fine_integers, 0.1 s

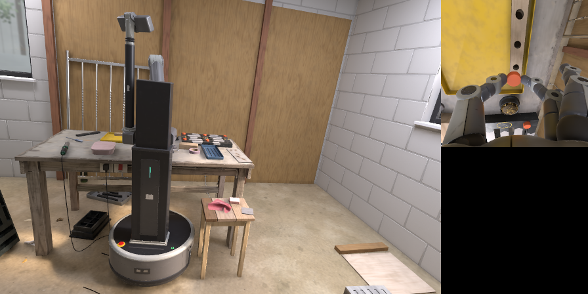R 587 137 94, 9 1 -100, 98 15 9, 25, tips 0 -26 175, 30 97 175, 0 22 178, -30 102 173. Base. Camera -1557 -324 600, 96 -6 -28, -3 -99 11
58675,13710,9385,20097,23377,1050,2501,0,-2640,17520,3034,9737,17520,0,2191,17765,-3034,10153,17341,0,0,0

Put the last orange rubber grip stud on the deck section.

58525,8472,9473,20117,23386,996,1016,0,-1130,17012,3034,9438,17620,0,-119,16853,-3034,9727,17591,-5,4,5
